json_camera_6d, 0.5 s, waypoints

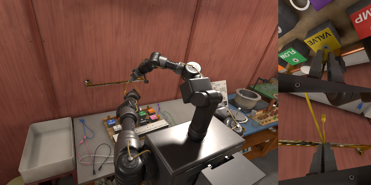R -64 -92 1194, -59 44 68, -55 40 -73, 3. L -60 173 1337, 4 63 78, -95 -22 23, 11. Camera 922, 7 -86 -51
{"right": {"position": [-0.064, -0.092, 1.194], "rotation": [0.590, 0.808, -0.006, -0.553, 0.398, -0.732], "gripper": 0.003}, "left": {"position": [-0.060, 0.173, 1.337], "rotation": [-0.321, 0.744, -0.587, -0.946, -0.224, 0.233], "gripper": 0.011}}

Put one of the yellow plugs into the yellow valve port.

{"right": {"position": [-0.066, -0.092, 1.199], "rotation": [0.581, 0.814, 0.001, -0.550, 0.394, -0.736], "gripper": 0.000}, "left": {"position": [-0.060, 0.181, 1.341], "rotation": [-0.320, 0.737, -0.596, -0.947, -0.221, 0.235], "gripper": 0.000}}
